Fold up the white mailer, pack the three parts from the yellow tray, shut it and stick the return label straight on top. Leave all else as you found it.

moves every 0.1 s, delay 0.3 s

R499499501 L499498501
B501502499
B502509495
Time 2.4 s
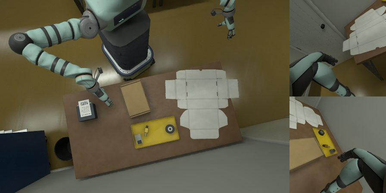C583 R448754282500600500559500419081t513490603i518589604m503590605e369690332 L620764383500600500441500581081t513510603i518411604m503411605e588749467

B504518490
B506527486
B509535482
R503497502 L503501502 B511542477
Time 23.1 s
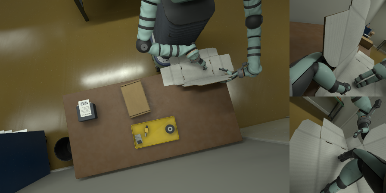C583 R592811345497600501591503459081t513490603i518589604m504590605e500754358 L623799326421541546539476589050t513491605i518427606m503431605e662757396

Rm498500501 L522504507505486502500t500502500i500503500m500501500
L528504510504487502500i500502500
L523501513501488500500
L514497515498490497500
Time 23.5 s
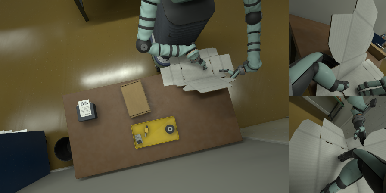C583 R592811345497600501591503459081t513490603i518589604m504590605e500754358 L628801327409533526515468594040t513485604i518432605m503433605e667763408

L503494517495492495500
L495491519492494493500i500502499
L488489519490495491500
L483489517489496489500
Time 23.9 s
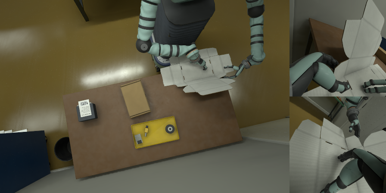C583 R592811345497600501591503459081t513490603i518589604m503590605e500754358 L635801331407536512501469595044t513489605i518431606m503433605e672765418

Rm498499502 L479491512489496488500i501503500
L477493506488497488500i501504500
L476495501488499488500
L476497497489499488500
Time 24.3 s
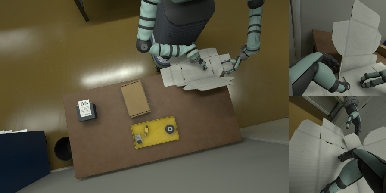C583 R592811345497600501591503459081t513490603i518589604m503591605e500754358 L629798339415553496488487598044t513489605i517431605m503433605e674768436

L477500493491500488500
Rm499498501 L478502489492500488500
L480504486493500488500i500499501
L483506486493501489500
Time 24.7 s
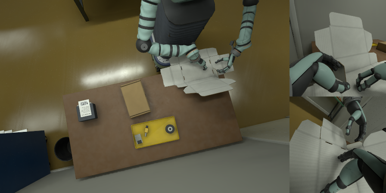C583 R592811345497600501591503459081t513490603i518589604m503591606e500754358 L620797338425565486485504599043t513489605i518434605m503433605e669771438

L491504491494500493500
Rm499498500 L498500497494499497500i499499500
L500499500496499499500
Li499498500
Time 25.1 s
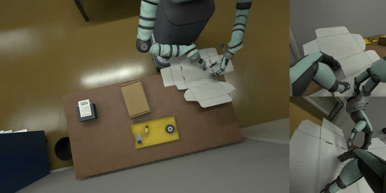C583 R592811345497600501591503459081t513490603i518589604m503590606e500754358 L612799332436574479488518598043t513489605i518434606m503433605e660775435

Rm499497501 L500499500
Li500498500
Rm499497502
Rm499496502
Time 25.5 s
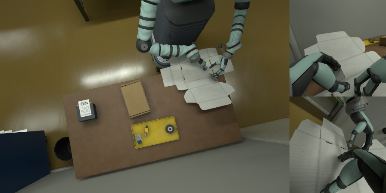C583 R592811345497600501591503458081t513490603i518589604m503591604e500754358 L612799332438574475487522597043t513489605i517433606m503433605e658776435

Li501499499
L503498503499499501500
Rm499496502 L509495508497498503500
R498503501501501502500t500509501i500495501m500493501 L516493512495498506500
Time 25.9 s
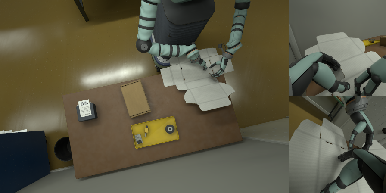C583 R592811345497600501591503458081t513490603i518589604m503591605e500754358 L613799332438574475487522597044t513489605i517432606m503433605e658776435

R498502501501501500500t500515501i500490501m500488500 L521495513493498507500
R498498501500500498500t500515501i500488501m500487501 L523497512492497507500i500500501
R497492503498499496500t500512500i500488500m500487501 L522498509492498507500i500501501
R496487506497499493500t500505500i500489500m500488500 L518497508494498505500
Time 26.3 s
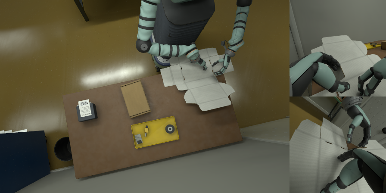C583 R592811345498600501591503458081t513494604i518586605m503590605e500754358 L618798335434569469483527595044t513489605i518431605m503433605e661775440

R493486509496500489500t500506500i500495500m500489500 L511494507
R488488515494499487500i500495500m500495500 L501489506500500498500
R483490522493499485500t500501500i500499500m500501500 L493486506503500495500
R481491526493499484500t500508499i500494499m500499499 L489487505505500493500
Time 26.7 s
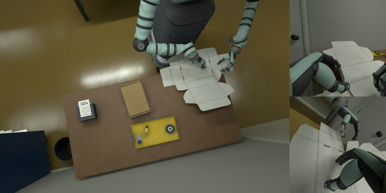C583 R591807346507600497591493459053t513507605i518571605m503574605e495755360 L627796339430560460477534591044t513489605i518432606m503433605e673769446

R480493528493499483500t500501500i500499500m500498500 L486492504507500492500
R481496528493499483500t500507500i500496500m500496500 L483497503508501491500
R484500527493499484500t500498500i500501500m500498500 L482502503508501489500
R487503525493498485500m500499500 L480505501508501489500
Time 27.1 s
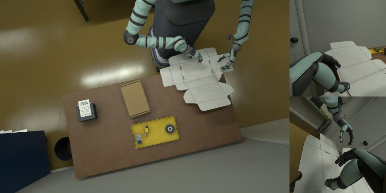C583 R585803356529595488587468462044t513512604i518567605m503570605e481760373 L624792341435567464480531593044t513489605i518432606m503433605e667772449

R489506522493498485500 L479507499509500489500
R491509518494499487500 L479510498509500489500
R493512513495500490500 L481515495508501490500
R496513507497500493500t500499500 L483520492507501491500
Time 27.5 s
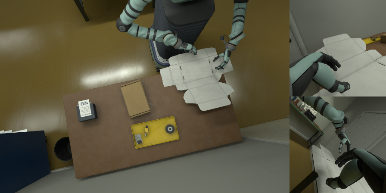C583 R579803366551584480577445469042t513512604i518567605m503568605e469765395 L616794342446580474485521597044t513489605i518432606m503433605e658777446

R498514502 L487523490506500492500
R500514498499500499500 L490523492505500494500
R501511495 L494520495504500495500
R502506493t500496500i500503500m500503500 L497516497
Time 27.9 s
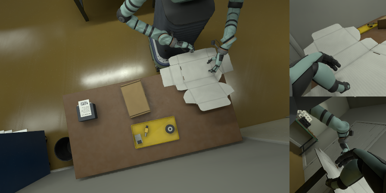C583 R577808371562574475569433473044t513511604i518568605m503568605e469769413 L608803339459590484488512599044t513489605i518432606m503433605e649780438

R503502491501501501500 L499511499
R504495490502502503500m500503500 L500509502
R504488491502504505500 L500509501500500499500t499500500
R506480492503505506500t500496500i500504500m500504500 Lt498501500
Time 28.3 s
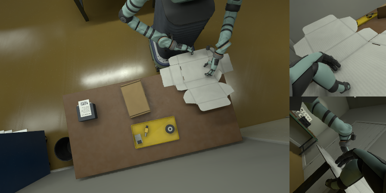C583 R578813368562574475569433473047t513510604i518569605m503569605e472771413 L606810336464593489489508599044t513489605i518432606m503433605e645780434

R507474492504507508500t499496500i500505500m500505500
R509473489505508510500 Lt497501501
R510477486507509512500t498495500i500508500m500507500e510499467 Lt496501501
R511483483508509514500i500506500m500506500e518501466
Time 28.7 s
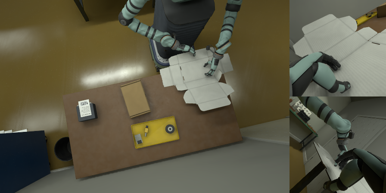C583 R579807364554580474572440466057t514502604i518572605m503572605e472770408 L606811337465593489489507599043t515488604i518432606m504432605e645780433

R512488481509509514500e525504471
R511492480510510514500t498500501i500503500m500504500e530506475 Lt495502501
R511496480510510513500t498499500i500506500m500506500 Lt495502500
R511499481510509513500 Lt494502500
